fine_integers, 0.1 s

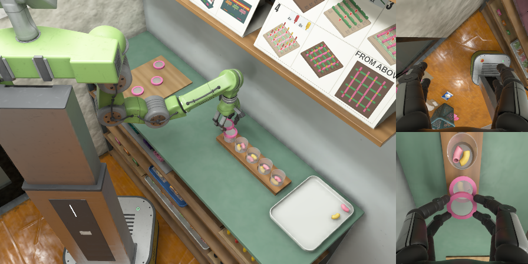R 209 -590 94, 1 1 -100, -65 76 0, 42, tips 19 -29 146, 18 29 146, -18 29 146, -18 -30 146. L 316 369 67, 0 0 -100, 0 -100 0, 126, tips 18 74 147, 18 -74 147, -18 -74 147, -18 74 147. Base. Camera -843 -508 1333, 63 3 -78, 2 -100 -1
20870,-58959,9384,-10754,29389,71,4231,1926,-2918,14578,1842,2912,14575,-1842,2910,14591,-1842,-2966,14588,31591,36866,6665,-31413,7,11,12610,1843,7401,14657,1842,-7409,14653,-1842,-7409,14653,-1842,7409,14653,0,0,0

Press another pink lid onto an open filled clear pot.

16085,-62761,9817,-10787,29475,-3,2743,1858,-1055,14033,1842,123,13631,-1842,139,13650,-1842,-169,13650,31579,36832,6687,-31413,8,27,12610,1842,7402,14656,1842,-7410,14652,-1842,-7410,14652,-1842,7410,14652,2,3,1
